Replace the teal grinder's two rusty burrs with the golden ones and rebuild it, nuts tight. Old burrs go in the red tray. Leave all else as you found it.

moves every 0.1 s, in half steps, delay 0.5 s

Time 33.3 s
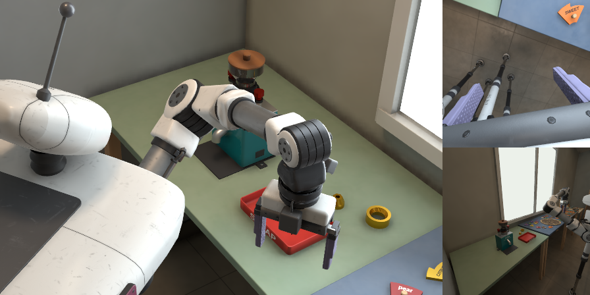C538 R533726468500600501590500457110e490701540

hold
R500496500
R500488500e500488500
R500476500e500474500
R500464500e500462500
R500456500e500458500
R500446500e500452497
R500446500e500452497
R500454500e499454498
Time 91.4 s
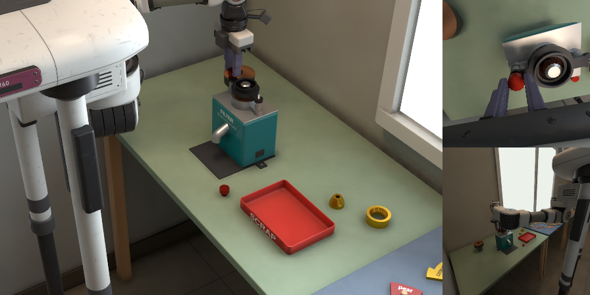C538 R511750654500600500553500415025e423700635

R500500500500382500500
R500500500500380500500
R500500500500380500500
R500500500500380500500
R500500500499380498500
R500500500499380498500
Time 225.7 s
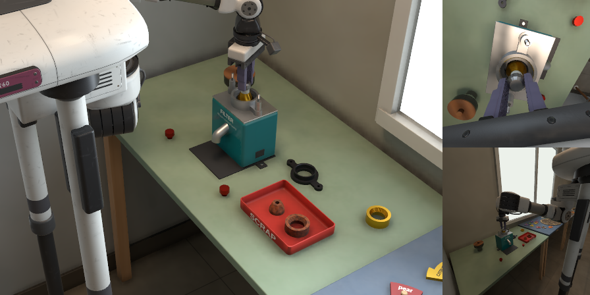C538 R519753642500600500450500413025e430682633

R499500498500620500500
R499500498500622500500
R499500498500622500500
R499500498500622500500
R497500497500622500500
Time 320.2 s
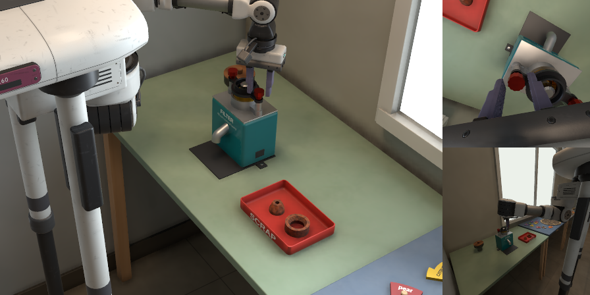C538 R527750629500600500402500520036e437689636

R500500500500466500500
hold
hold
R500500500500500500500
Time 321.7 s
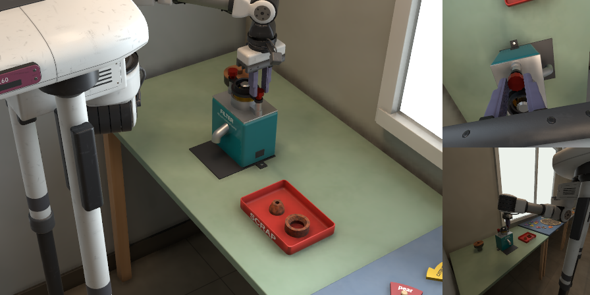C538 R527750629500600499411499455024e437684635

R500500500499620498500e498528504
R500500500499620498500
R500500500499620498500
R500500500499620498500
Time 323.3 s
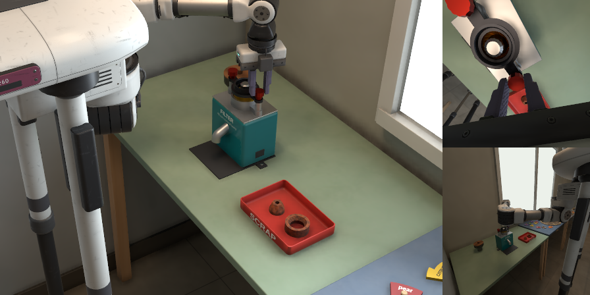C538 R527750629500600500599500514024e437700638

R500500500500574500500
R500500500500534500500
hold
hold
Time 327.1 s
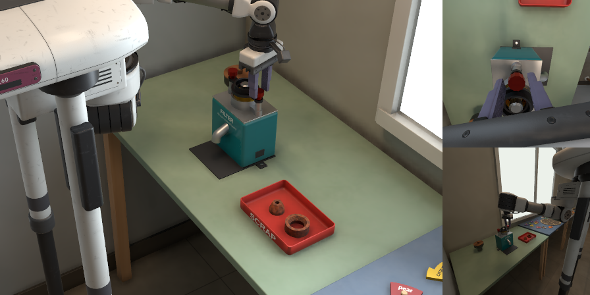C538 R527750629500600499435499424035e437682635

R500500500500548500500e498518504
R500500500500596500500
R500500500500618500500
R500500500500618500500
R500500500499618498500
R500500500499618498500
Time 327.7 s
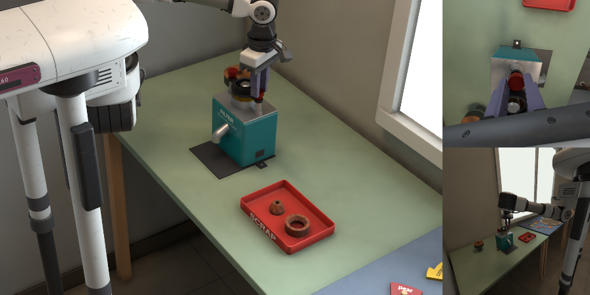C538 R527750629500600499438499421024e437682635

R500500500500618497500e498528504
R500500500500618497500
R500500500499618498500
R500500500499620498500
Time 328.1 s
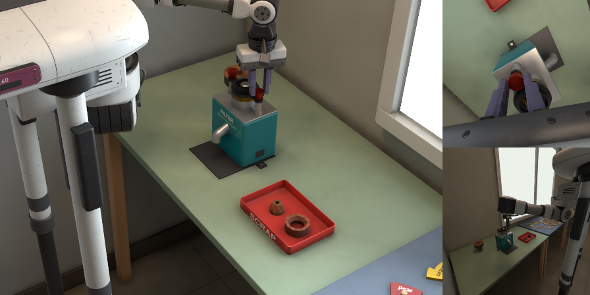C538 R527750629499600500401499485024e437687636

R500500500499620498500
R500500500499618498500
R500500500499618498500
R500500500499618498500
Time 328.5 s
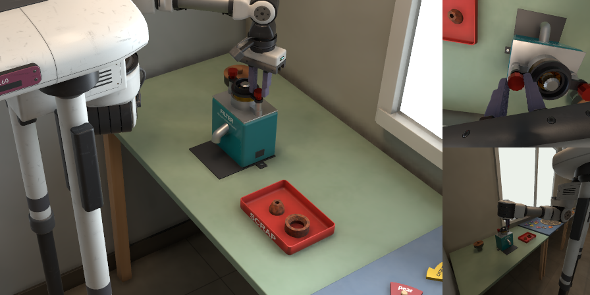C538 R527750629499600500424500565024e437692637

R500500500499618498500e497522503
R500500500500618500500
R500500500500620500500
R500500500500618500500
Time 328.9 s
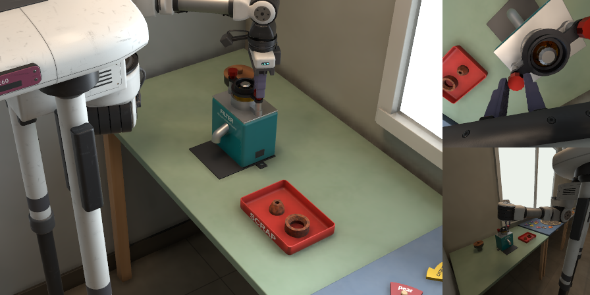C538 R527750629499600500500500600024e437695637

R500500500500604500500
R500500500500590500500
R500500500500580500500e503512500
R500500500500572500500
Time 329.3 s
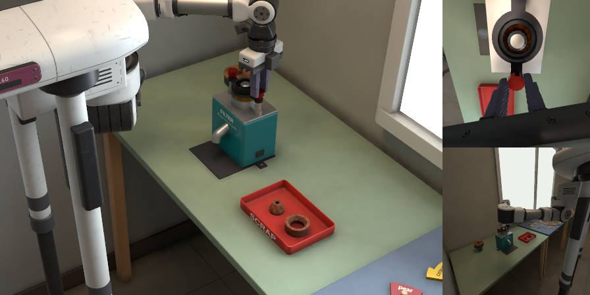C538 R527750629500600500575500566024e437698637

R500500500499564498500
R500500500499558498500
R500500500500552500500
R500500500500544500500
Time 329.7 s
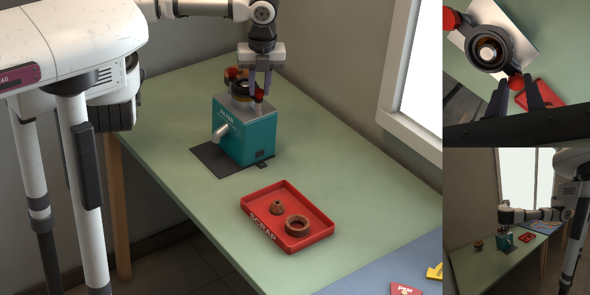C538 R527750629499600500600501504024e437700638

R500500500500526500500
hold
R500500500500504500500
hold
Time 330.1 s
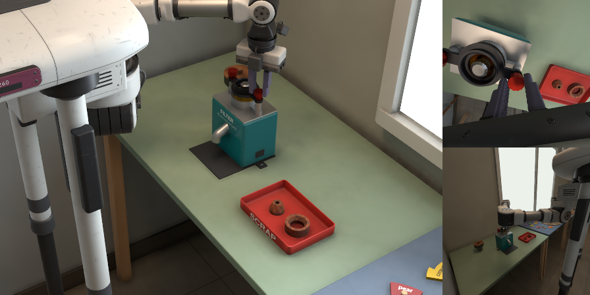C538 R527750629500600499587500451024e437702638

hold
R500500500500502500510
R500500500502502499514
hold
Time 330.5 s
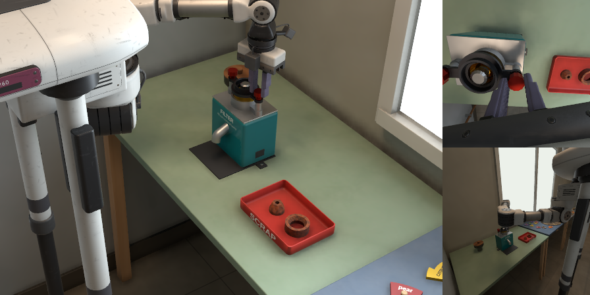C538 R527750629500600499577500436024e438702638

R500500500500502500500
hold
R500498500
R500486500
R500470503500500500540
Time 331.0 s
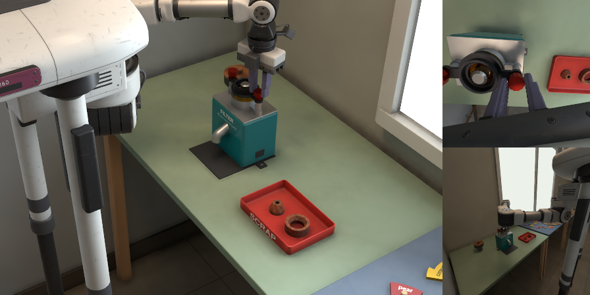C538 R527750629500600500576500435033e437702638

R499456514505500496540
R497452532508500493540
R493466565512500489540
R491490596517500485540
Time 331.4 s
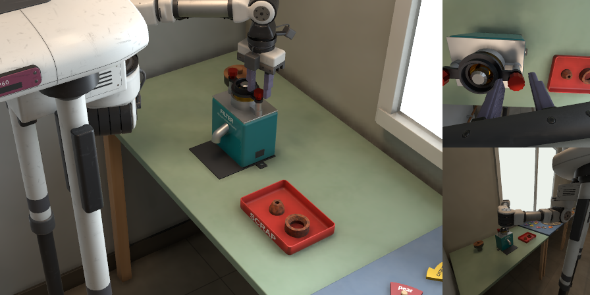C538 R527750629500600500575500434038e437702638

R488512617521502482540
R486528624524502479540
R486540624528502478533
R488548623530500476500
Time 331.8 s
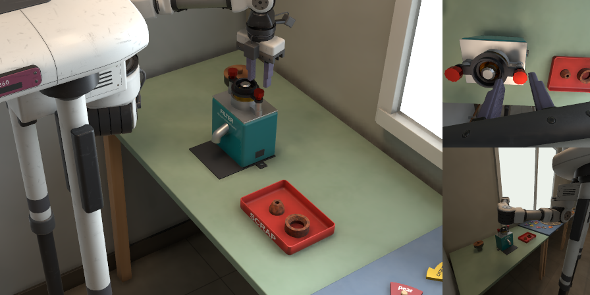C538 R527742632502600502575500434038e436698637

R489552621530500474500
R490556618530502474500e456570483
R488562614529502475500e464578481
R489566608527500476500
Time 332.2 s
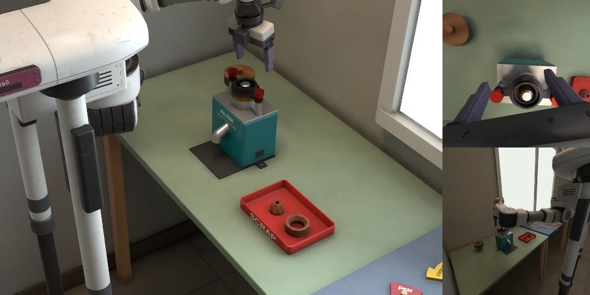C538 R525743655515598516575499434091e427701636

R489572603524500479500
R491572590521502482500
R495566563515502487500
R496552535511500491500
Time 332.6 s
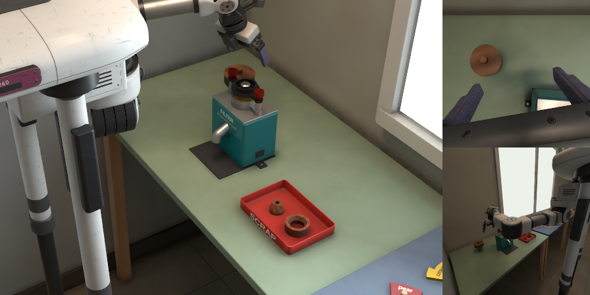C538 R522754680532588535574500433110e418712633

R501528513
R501510504
hold
hold
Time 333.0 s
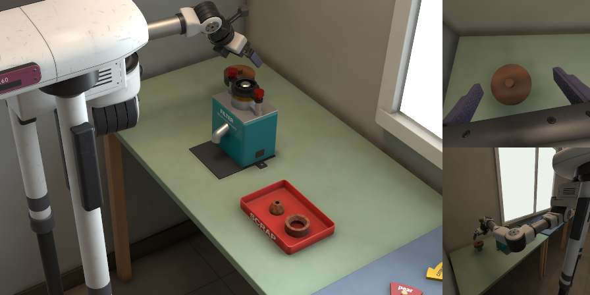C538 R520766700543577547574500433110e415726630

R500520497
R499540498
R500556500e505534490
R500558500e508536491
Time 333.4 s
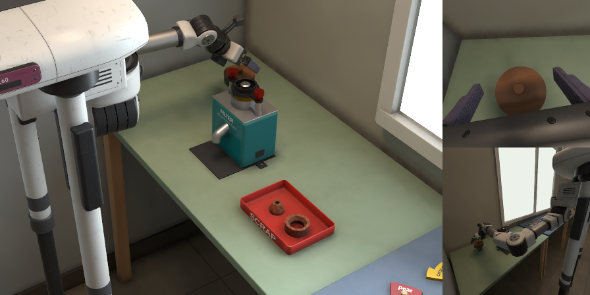C538 R520774707547571552574500432110e415731629

R502554499
R500542500
R500524500
hold
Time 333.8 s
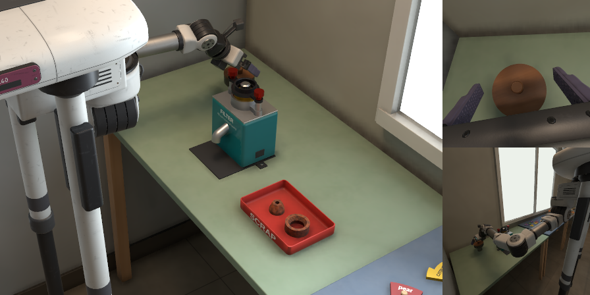C538 R520777707547571551574500432110e415733628

hold
R499500498500500500471
R499502498500500500460
R500502500500500500460
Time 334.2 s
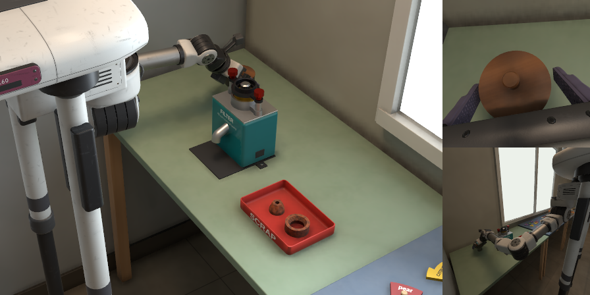C538 R520789707547571551574500432110e417739626

R500502500500500500460
R500500500
R500500500500500500460
R500500500500500500490
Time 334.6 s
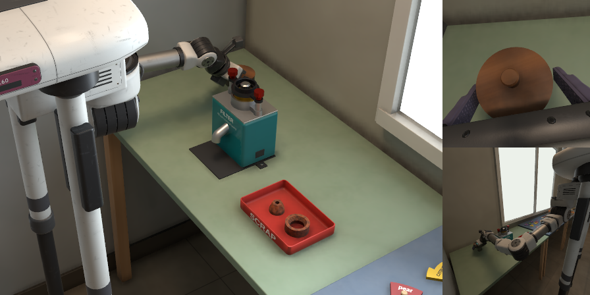C538 R520790707547571552574500432110e417739626

R500498500500500500490
R500488500500500500490
R500472500
R502444499500502500500
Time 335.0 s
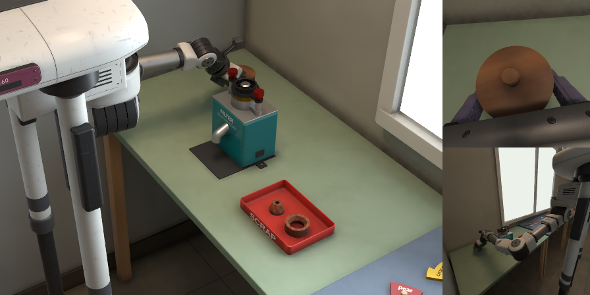C538 R519791707547571552574500432089e417739626

R500416497500506500500
R501394489500510500500e482448510
R498384480500512500500e477444507
R501382467499514498500e474444504
R503384458499516498500e474446501
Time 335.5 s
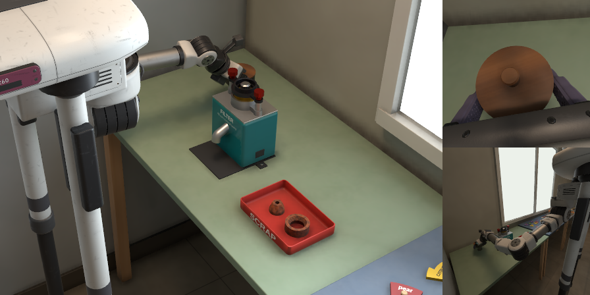C538 R520788707547571551574500432088e416738627

R504390444500516500500
R505398429500516500500
R504412414500516500500
R502426402499518498500
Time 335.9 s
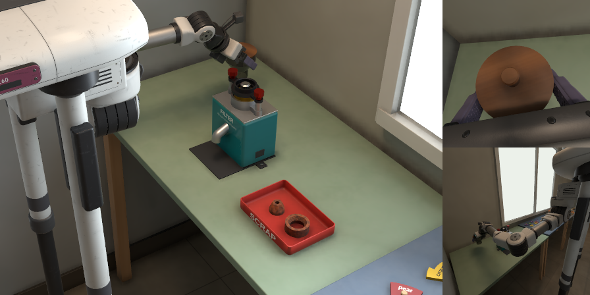C538 R520768704550571549569500428088e413728629

R501442390499518498500
R503458383499516498500
R502476378500516500500
R502492378500514500500e476506484
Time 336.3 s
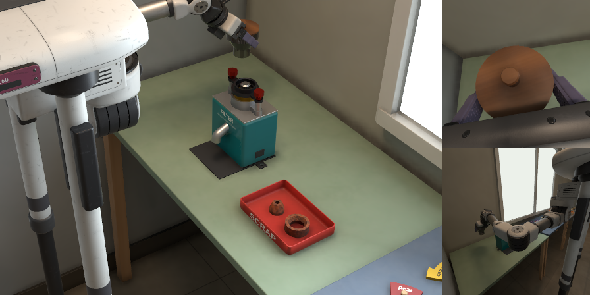C538 R520748694555572543562500421088e407716628

R503508385500512500500e484514488
R504520401499510498500e488516489
R501528435
R501528467499504498500
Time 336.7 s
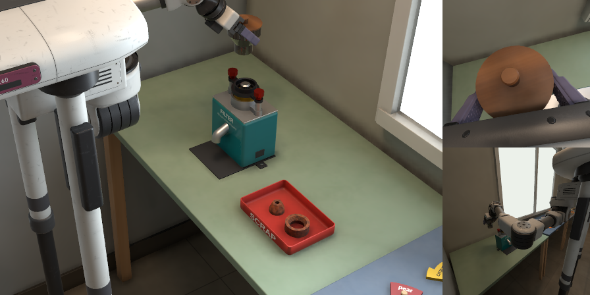C538 R521732670560571535551500414088e400710625

R501518489
hold
hold
hold
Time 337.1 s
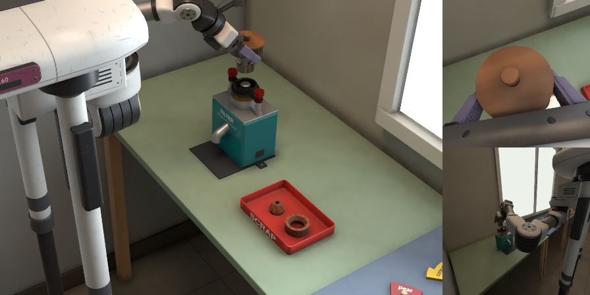C538 R521732649563571531544500410088e395711622

R501502502
R501508502
R500516500
R500522500
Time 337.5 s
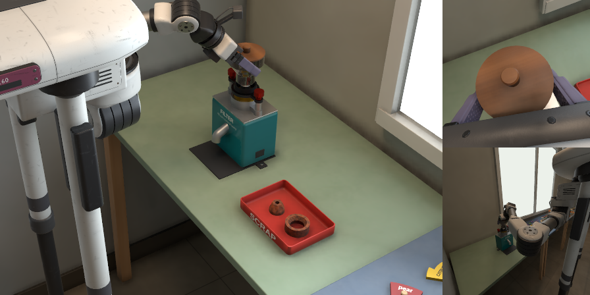C538 R521737642564571529541499409088e394714621

R500522500
R500520500
hold
R500504500
hold
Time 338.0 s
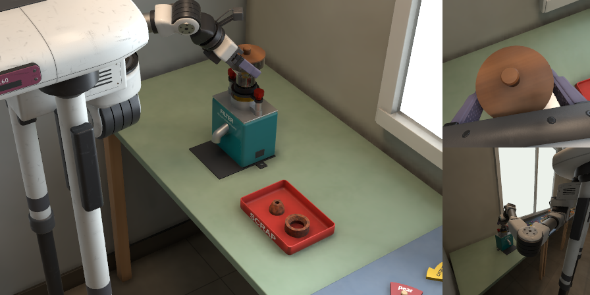C538 R521739642564571529541499409088e394715621

hold
R500502500498500501518
R498500501498500501522
hold
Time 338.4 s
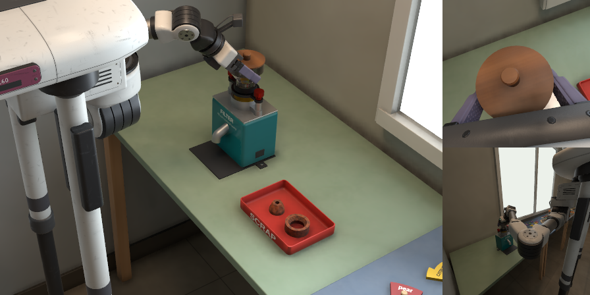C538 R521742642564571529541500409088e394717620

hold
R500500500
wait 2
R500496500
R500480500
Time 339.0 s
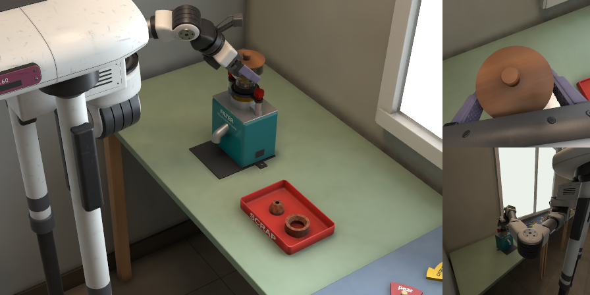C538 R521742642564571529541499409088e394717621

R500460500
R500442500
R497432497500500503500
R482430486493500514500
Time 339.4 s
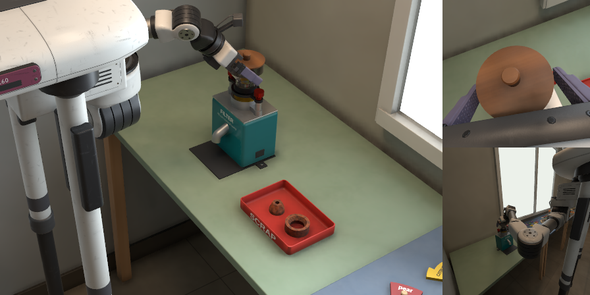C538 R521742642564571529541499409110e394717621

R462434469487500530500e518412508
R433442445477500550500
R407452422469500565500
R392460411467500569500
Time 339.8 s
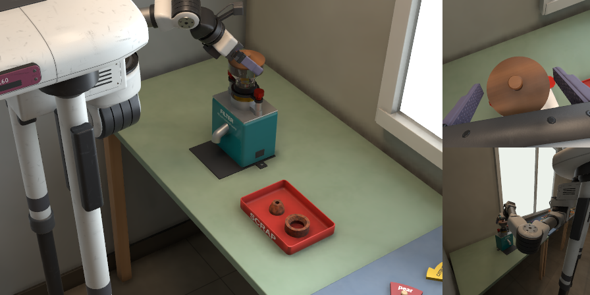C538 R521733642564572529542499409110e395712621

R395468411470502566500
R415478431477500550500
R441486451485500532500
R468494475492500515500
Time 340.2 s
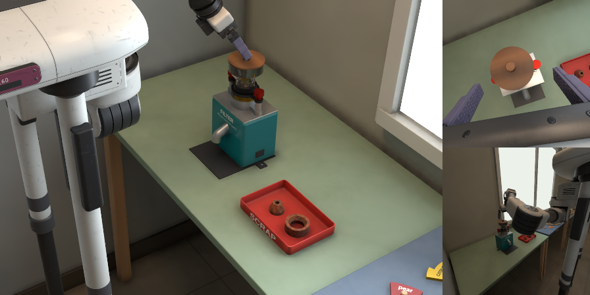C538 R513721636548585522542500409110e397694623

R488500492
hold
R500502500
hold
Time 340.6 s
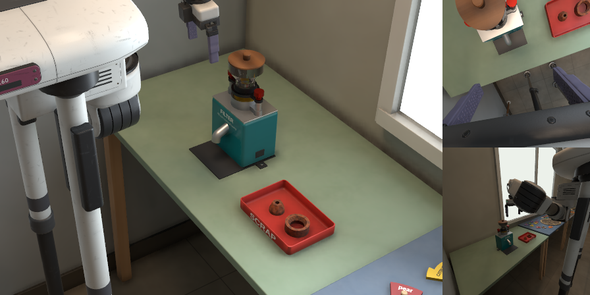C538 R491714618504600502542500409110e400676620

hold
hold
hold
hold
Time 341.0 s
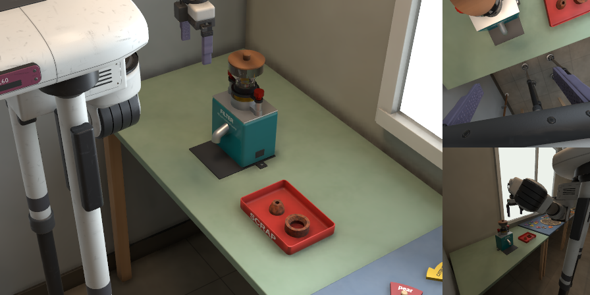C538 R489713616500600500541500409110e400675619

hold
hold
hold
hold
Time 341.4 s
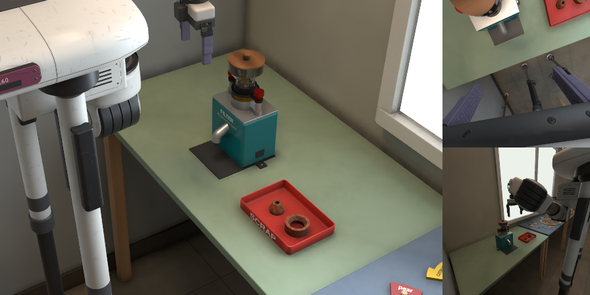C538 R489713616500600500541500409110e400675619

hold
hold
hold
hold
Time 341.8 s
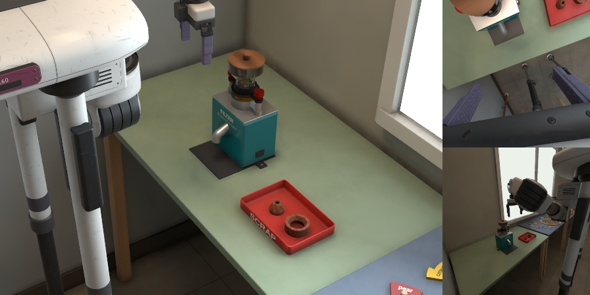C538 R489713616500600500541500409110e400675619

done
